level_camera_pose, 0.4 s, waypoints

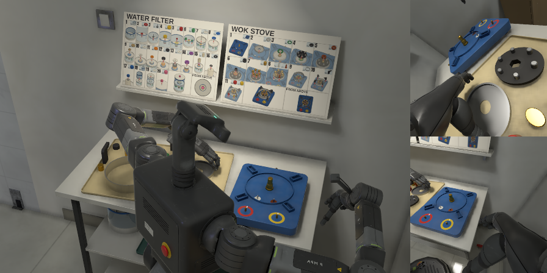R 410 1110 1200, -49 86 9, 36 11 92, 96, tips 15 -12 123, 21 106 124, 4 106 125, -13 107 122, -28 104 102. L -23 1273 1666, 0 100 0, -92 0 39, 96, tips 15 33 109, 21 -127 109, 4 -128 111, -13 -128 107, -30 -122 87. Base. Camera 1309, 0 56 83, 100 0 0
R602777550451586509536511592096t500500500i500500500m500500500r500500500l500500500 L494818667500600500408500539096t500500500i500500500m500500500r500500500l500500500 B500500500

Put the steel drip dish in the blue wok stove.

L494820667500600500408500539096i500499501m500500501r500501500l500499499
